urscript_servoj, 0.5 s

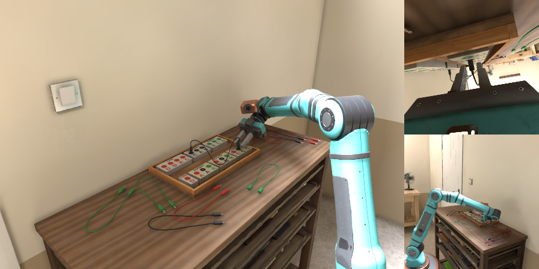R joints 20 18 92 48 106 -127, 727 -71 58, -21 83 -51, -97 -25 -1, 24. Base. Camera -186 695 632, 77 -48 -41, -54 -84 -1
servoj([0.3460, 0.3098, 1.6129, 0.8365, 1.8513, -2.2104])
rq_move(199)
set_base([0.000, 0.000, 0.0000])

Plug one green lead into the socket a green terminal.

servoj([0.3110, 0.2556, 1.5064, 0.8259, 1.8466, -2.1990])
set_base([0.000, 0.000, -0.0001])
